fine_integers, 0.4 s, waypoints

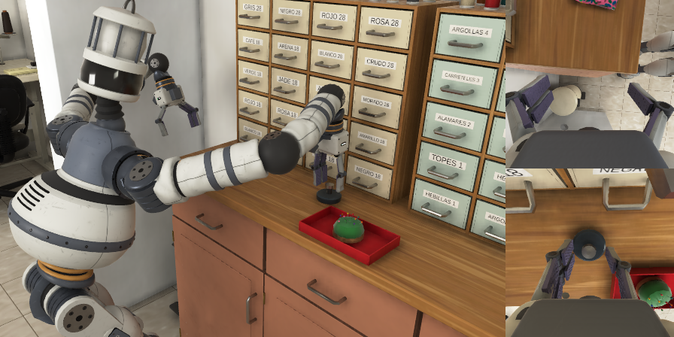R 494 -365 914, 8 -1 -100, -3 -100 0, 54. L 410 196 930, 4 -42 -91, -100 -9 0, 120. Camera -454 -1087 1462, 62 67 -40, 73 -68 0
49369,-36513,91415,31332,-483,1290,5449,41034,19582,93021,20723,-18997,4604,11999

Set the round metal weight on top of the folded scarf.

49512,-36506,90515,31315,-466,1388,1448,41035,19576,93030,20723,-18997,4606,12000
